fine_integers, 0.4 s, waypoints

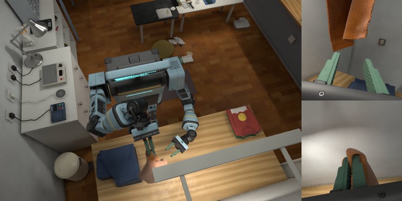R 534 -28 1539, 91 8 -41, 9 -100 0, 5. L 459 112 1056, 40 -88 25, -91 -42 -3, 44. Base. Camera 704 -69 2414, -43 10 -90, 23 97 -1
53433,-2824,153853,-25933,-1199,-16862,514,45919,11173,105622,12773,-8491,16792,4445,0,0,0

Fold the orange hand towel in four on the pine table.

53257,-3845,153457,-26577,657,-17275,637,45102,9528,105835,12684,-7805,17483,4145,10,-13,0
